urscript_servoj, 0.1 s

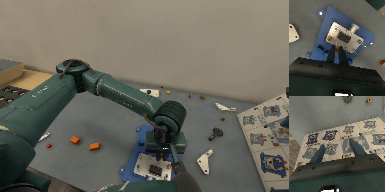R joints 93 69 -84 105 -86 98 -53, 428 -351 169, -1 0 -100, 100 0 -1, 77. L joints 86 20 -97 123 -97 85 -62, 296 20 65, -1 0 -100, -26 97 1, 13. Torso joints 350. Base. Head 17 40. Camera 111 25 487, 73 22 -64, 29 -96 0
servoj([1.6207, 1.2082, -1.4667, 1.8378, -1.5057, 1.7159, -0.9335]) # right
rq_move(75) # right
servoj([1.5030, 0.3417, -1.6933, 2.1387, -1.6951, 1.4862, -1.0771]) # left
rq_move(226) # left
set_torso([0.350])
set_base([0.000, 0.000, 0.0000])
set_head([0.2962, 0.7009])

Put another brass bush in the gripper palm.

servoj([1.4945, 0.3408, -1.7032, 2.1354, -1.7087, 1.4796, -1.0776]) # left
rq_move(255) # left
set_base([0.000, 0.000, -0.0001])
set_head([0.2935, 0.7009])
